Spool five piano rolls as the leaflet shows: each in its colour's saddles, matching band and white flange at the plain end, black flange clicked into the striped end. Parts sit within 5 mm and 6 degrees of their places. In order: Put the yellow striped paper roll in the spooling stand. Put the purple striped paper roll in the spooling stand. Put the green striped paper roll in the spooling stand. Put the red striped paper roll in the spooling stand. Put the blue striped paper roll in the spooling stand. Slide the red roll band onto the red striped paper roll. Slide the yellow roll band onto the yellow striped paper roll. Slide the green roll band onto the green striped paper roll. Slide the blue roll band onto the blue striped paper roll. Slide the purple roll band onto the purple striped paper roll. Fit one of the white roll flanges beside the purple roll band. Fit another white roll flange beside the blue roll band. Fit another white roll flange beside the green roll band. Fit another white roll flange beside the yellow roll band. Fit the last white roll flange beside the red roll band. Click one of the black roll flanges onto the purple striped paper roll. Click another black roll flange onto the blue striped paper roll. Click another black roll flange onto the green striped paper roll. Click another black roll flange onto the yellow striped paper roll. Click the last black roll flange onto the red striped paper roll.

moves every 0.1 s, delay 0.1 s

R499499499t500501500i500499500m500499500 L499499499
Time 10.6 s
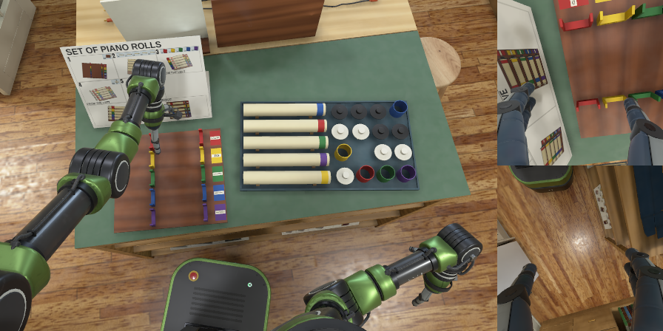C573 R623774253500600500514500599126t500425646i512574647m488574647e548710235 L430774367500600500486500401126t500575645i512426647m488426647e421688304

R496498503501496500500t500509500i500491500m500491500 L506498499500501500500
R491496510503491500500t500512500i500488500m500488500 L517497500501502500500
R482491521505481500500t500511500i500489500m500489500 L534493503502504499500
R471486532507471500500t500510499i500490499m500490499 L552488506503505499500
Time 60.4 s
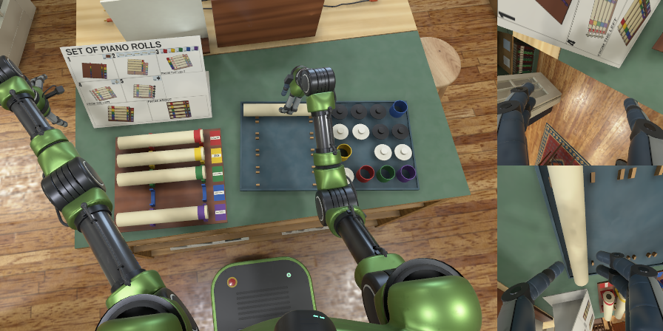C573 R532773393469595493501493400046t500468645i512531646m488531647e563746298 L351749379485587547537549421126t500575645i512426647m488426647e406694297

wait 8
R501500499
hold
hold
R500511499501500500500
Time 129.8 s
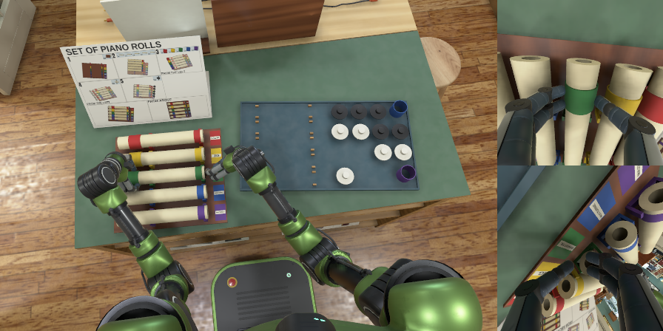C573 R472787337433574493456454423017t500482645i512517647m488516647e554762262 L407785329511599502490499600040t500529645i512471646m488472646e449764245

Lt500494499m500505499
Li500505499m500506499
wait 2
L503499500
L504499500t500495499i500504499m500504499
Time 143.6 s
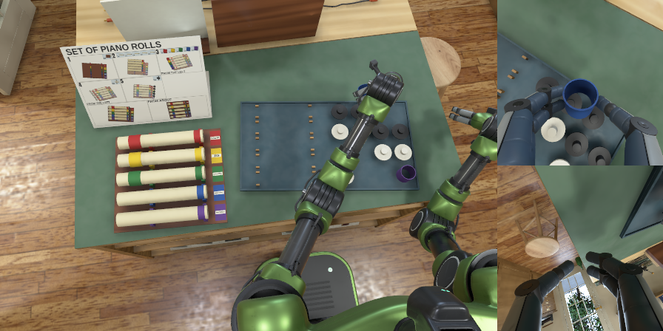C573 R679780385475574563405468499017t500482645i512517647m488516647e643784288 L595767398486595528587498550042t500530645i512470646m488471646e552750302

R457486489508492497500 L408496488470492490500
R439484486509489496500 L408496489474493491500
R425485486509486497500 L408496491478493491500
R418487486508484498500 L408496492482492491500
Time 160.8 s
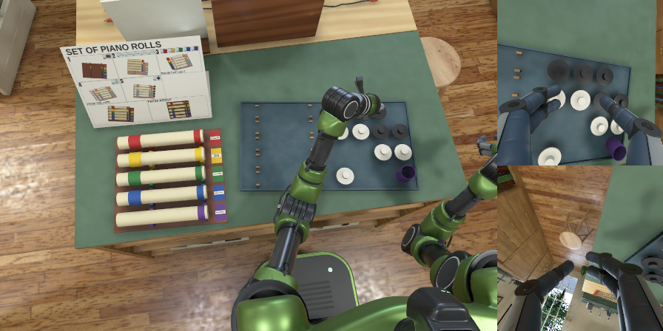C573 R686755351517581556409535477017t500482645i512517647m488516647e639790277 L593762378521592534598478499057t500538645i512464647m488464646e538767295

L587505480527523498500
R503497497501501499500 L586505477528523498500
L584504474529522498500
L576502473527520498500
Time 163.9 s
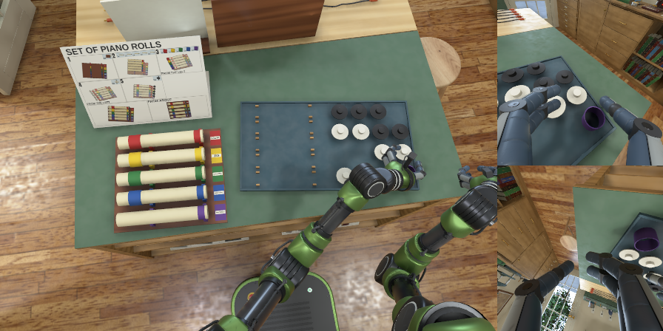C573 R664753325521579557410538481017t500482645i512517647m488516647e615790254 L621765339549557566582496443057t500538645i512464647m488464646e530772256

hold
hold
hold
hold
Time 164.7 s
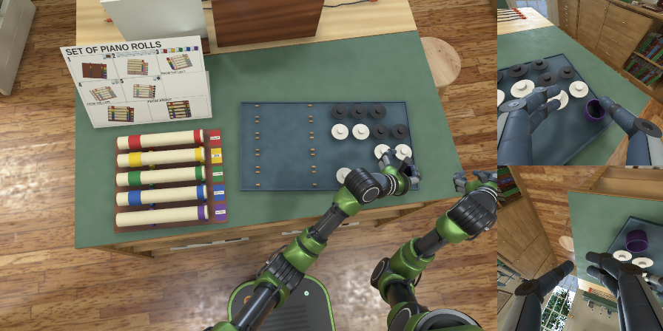C573 R662753323521579557410538481017t500482645i512517647m488516647e611790250 L619765337549557566582496443057t500538645i512464647m488464646e525772252

hold
hold
hold
hold
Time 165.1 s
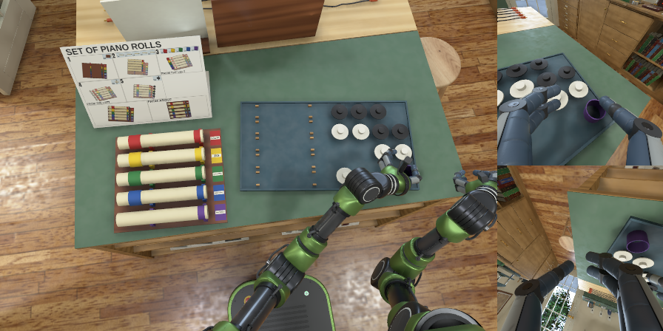C573 R662753323521579557409538481017t500482645i512517647m488516647e611790250 L619765337549557566582496443057t500538645i512464647m488464646e525772252

hold
L507504497500502501500
L515509496500503502500
L525515492502503502500
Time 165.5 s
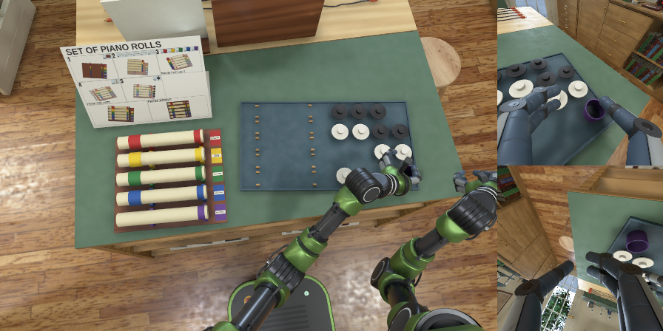C573 R662753323521579557409538481017t500482645i512517647m488516647e611790250 L620766337549558565582496442057t500538645i512464647m488464646e526772252

L529520490504502502500
L525520488504501501500
L518516489
L509510492
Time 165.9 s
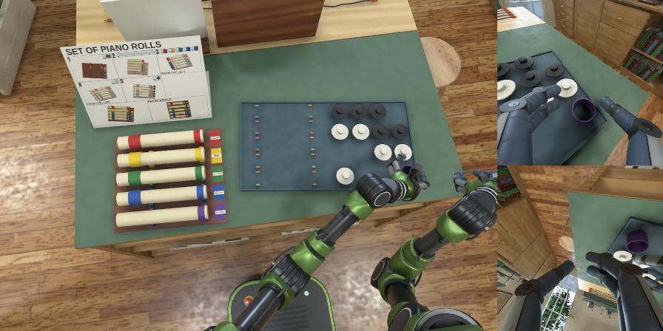C573 R662753323521579557409538481017t500482645i512517647m488516647e611790250 L629772334549556566580500440057t500538645i512464647m488464646e529770251

L504505495
hold
hold
hold
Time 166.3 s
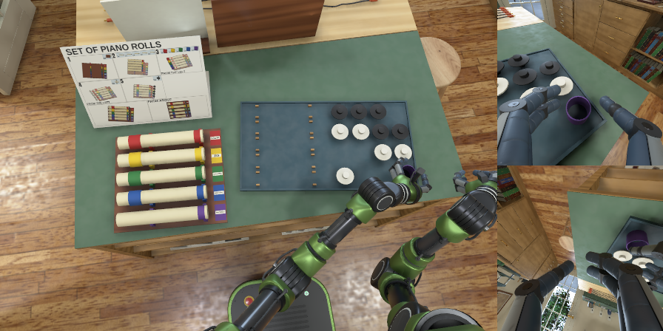C573 R662753323521579557409538481017t500482645i512517647m488516647e611790250 L631774333549556567580500440057t500538645i512464647m488464646e530771249

hold
hold
L499499499
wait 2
L500510499
L500522499
L500533499
L500536499
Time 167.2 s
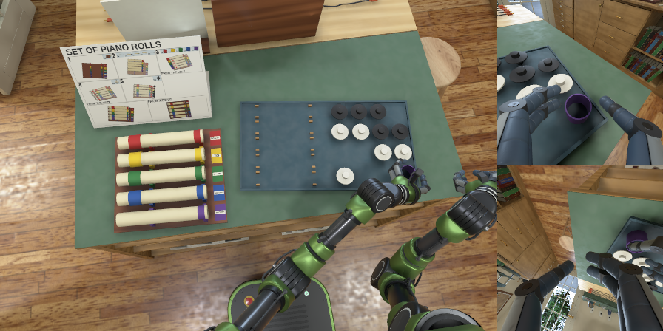C573 R662753323521579557409538481017t500482645i512517647m488516647e611790250 L631778333549556566580500440057t500538645i512464647m488464646e529771249

L500531499
L499525499t500496500i500504500m500504500
L499515499t500488500i500512500m500512500
Lt500488500i500512500
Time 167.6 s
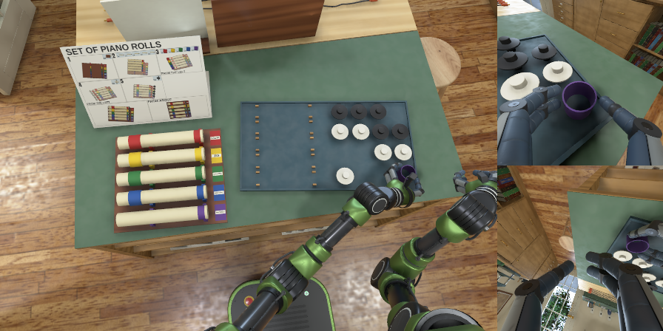C573 R662753323521579557409538481017t500482645i512517647m488516647e611790250 L631788333549556566580500440054t500536645i512465647m488465646e528773248

L499502499t500488500i500512500m500512500
Lt500498499i500502499m500500499
Lt500493498i500505498m500503499
Lt500489496i500508497m500506498
Li500509498
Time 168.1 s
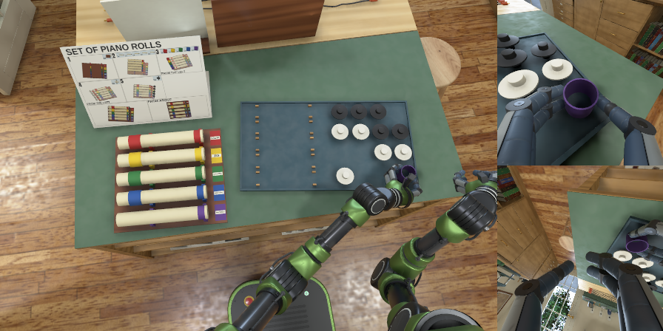C573 R662753323521579557409538481017t500482645i512517647m488516647e611790250 L631789333549556567580500440044t500531646i512469647m488471647e528773247

L499498499t500488497i500511498m500508498
L499489499
L498476499t500489498
L496456501499500499500
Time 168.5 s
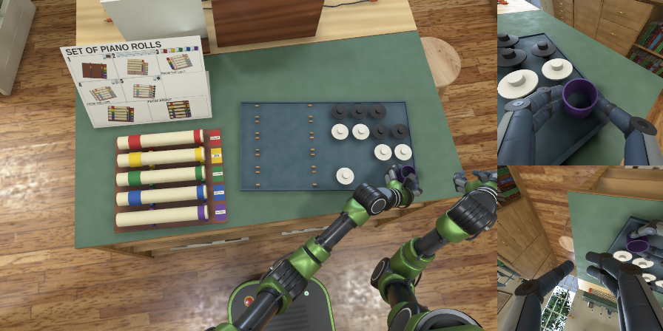C573 R662753323521579557409538481017t500482645i512517647m488516647e611790250 L631789333549556566580500440042t500530645i512469647m488471646e528773247

L489442503496499499500
L468444508488497500500
L446455514480494501500
L428470517475491501500
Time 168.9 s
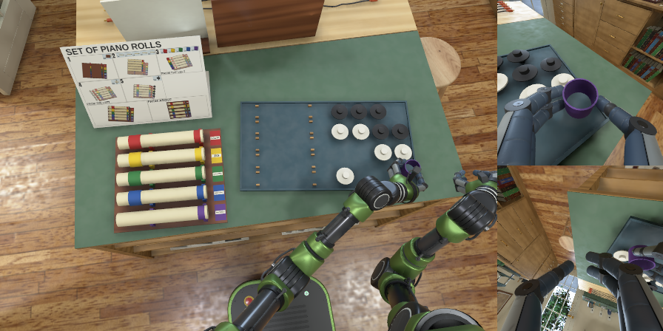C573 R662753323521579557409538481017t500482645i512517647m488516647e611790250 L626772334549560563581495442042t500530645i512470647m488471646e527770252

L419481517474489502500
L415488515474488502500
L413492513474487502500
L412496511475486502500
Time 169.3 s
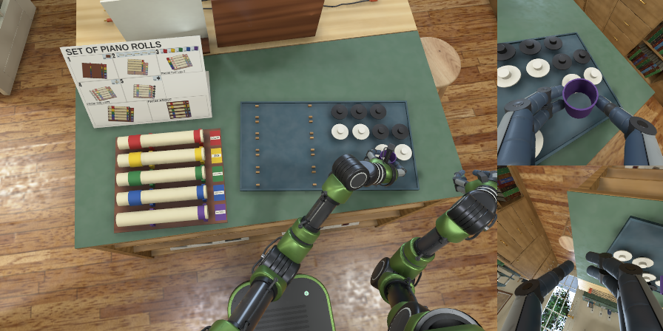C573 R662753323521579557409538481017t500482645i512517647m488516647e611790250 L604766339542575551587483453042t500530645i512470647m488471646e521770258

R498499499 L412498509476485502500
R489502503500497501500 L412499507477485502500
R477505509499493503500 L411500505477484502500
R458510516498487505500 L411500503478483501500
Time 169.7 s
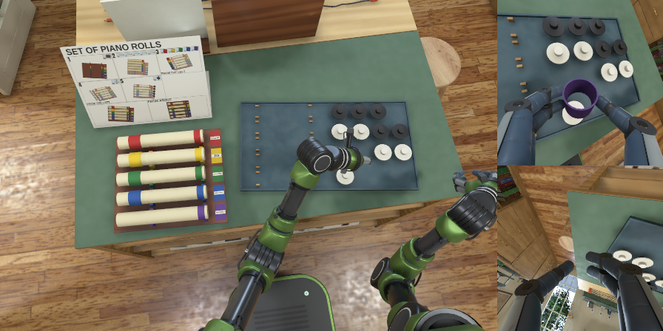C573 R661753324521579557409538480017t500482645i512517647m488516647e611790250 L577765342534587536593475472042t500530645i512470647m488471646e511771263

R441513521496482507500 L411500501478482500500
R427515523496478509500 L411500500479481499500
R419514522496475509500 L410499499480480498500
R415514518496474509500 L411498497481479498500
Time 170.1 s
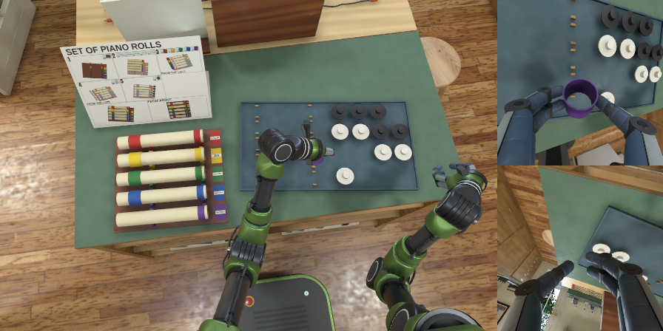C573 R645757330506582557412531464017t500482645i512517647m488516647e607790251 L549766343529594520596471497042t500530645i512470647m488471646e499772267

R413512514496473508500 L411497496482478497500
R411510509496473507500 L411496495483478496500
R410508506497473507500 L411495494484477495500
R409506502497473506500 L411494493485477495500
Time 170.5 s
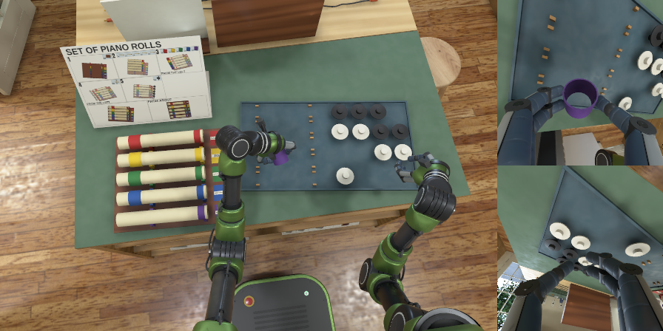C573 R617762335483584551424522439017t500482645i512517647m488516647e601791251 L521765342529595507592470525042t500530645i512470647m488471646e485773267

R409505498498473506500 L412493492486477495500
R410504494499473506500 L412493490488477494500
R410503491499473505500 L412494489489477494500
R410502488500474505500 L412495487490477494500
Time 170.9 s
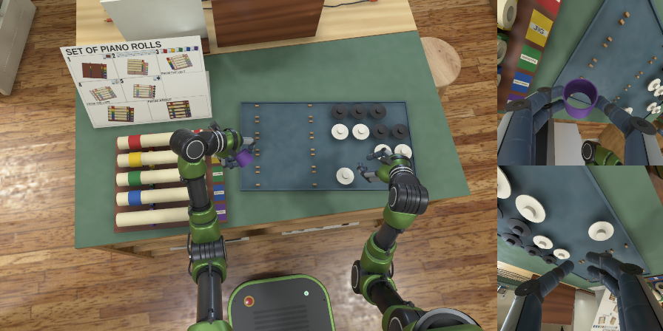C573 R588764336464584541443515419017t500482645i512517647m488516647e594792251 L493763340534594501580470552042t500530645i512470647m488471646e471773266

R410501486500474505500 L413496485491477495500
R411502483501475505500 L413497483491478495500
R411502481501475504500 L414498480492478495500
R412504479502476504500 L415500477492479495500
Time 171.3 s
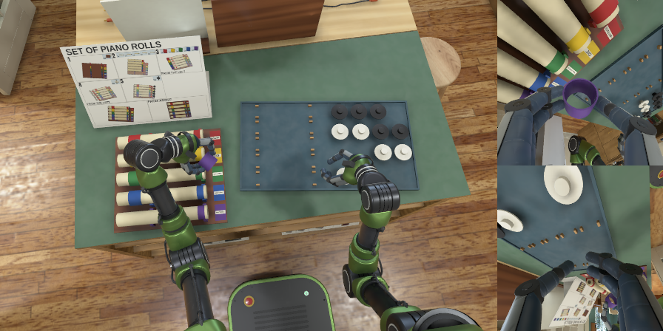C573 R559765332451582529467513406017t500482645i512517647m488516647e588792250 L465762336541591500562472573042t500530645i512470647m488471646e457772263

R412505478502477504500 L416502474493479495500
R413507476501478504500 L417503470493479495500
R413508475501478504500 L419505467493480495500
R413509473501479504500 L421506463493480496500
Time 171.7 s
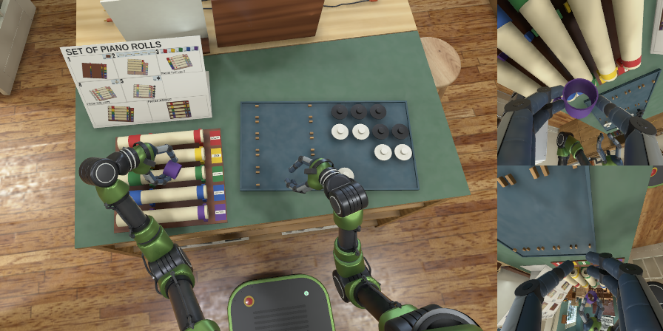C573 R531767325442580516491514401017t500482645i512517647m488516647e581792248 L438763329546589503542476588042t500530645i512470647m488471646e444771257

R414510473502479504500 L423508460493480496500
R414510472502480504500 L425510456493481495500
R416510471503481505500 L427511452494481495500
R421512471503483505500 L430512449494481495500
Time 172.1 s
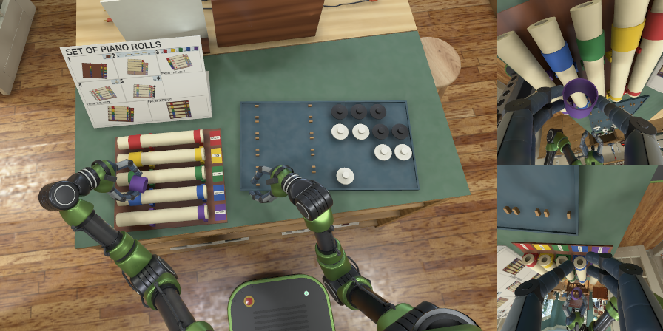C573 R503770316438578503514515402017t500482645i512517647m488516647e574791247 L412765317550586507520481596042t500530645i512470647m488471646e434770249

R429516474503486505500 L435514447494482495500
R448526481502490504500 L445519449495484495500
R468535489 L457526456496486496500
R483534494 L476535469497491497500
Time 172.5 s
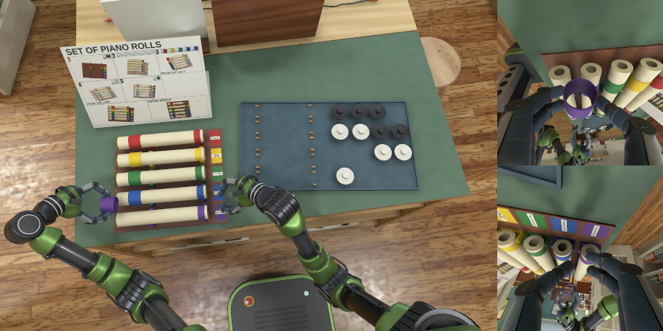C573 R480775308435575494529518406017t500482645i512517647m488516647e568790245 L391770301554584512499487599042t500530645i512470647m488471646e425769239

R489525497 L492540482498495499500
R490514498 L501538492
R489506499 L504530496
L504518498
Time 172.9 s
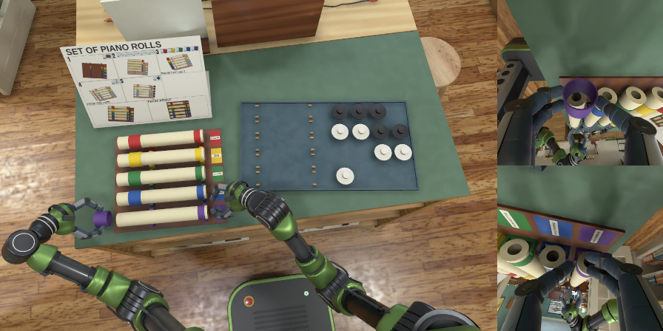C573 R474784307434575493531519407017t500482645i512517647m488516647e569791242 L385782294555582514491489599042t500530645i512470647m488471646e426773233

L503509499
R499499499
hold
hold
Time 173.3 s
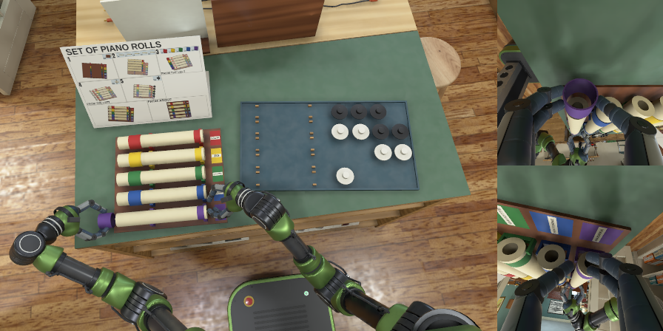C573 R472785307434575493531519407018t500482645i512517647m488517647e568791242 L386787293555583514491490599042t500530645i512470647m488471646e428775232

L501499499
hold
hold
R502500499 L502499499
R503500500 L503499499
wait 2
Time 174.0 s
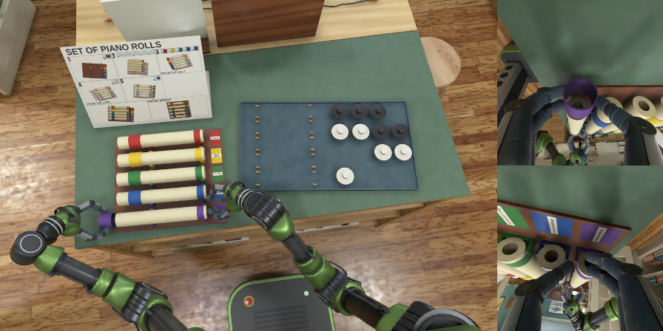C573 R472785307434574493531519407018t500482645i512517647m488517647e568791242 L386787293555583514491490599042t500530645i512470647m488471646e429775232

hold
R501499499
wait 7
L502498499500500501500
L503497499500500503500
L504496499500499504500
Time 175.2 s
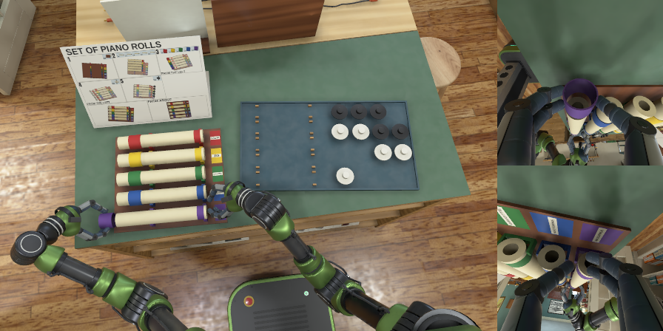C573 R472785307434574493531519407018t500482645i512517647m488517647e569791242 L386787293555583514491490599042t500530645i512470647m488471646e429775232

L505495499500499506500
L505495499499500506500
L506495499499500507500
L506496499499500506500
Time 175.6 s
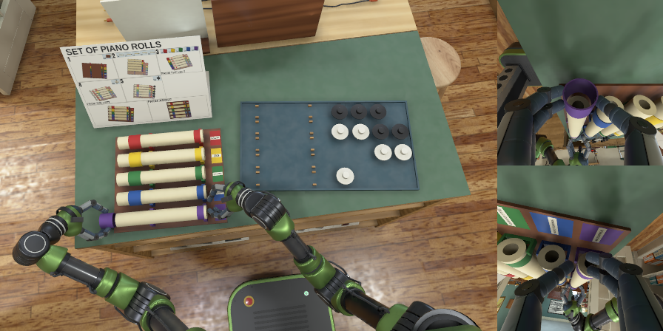C573 R472785307434574493531519407018t500482645i512517647m488517647e569791242 L387786293550586514491489599042t500530645i512470647m488471646e430776232

L507497499500500505500
L507497499500500504500
L507498500
L506498500
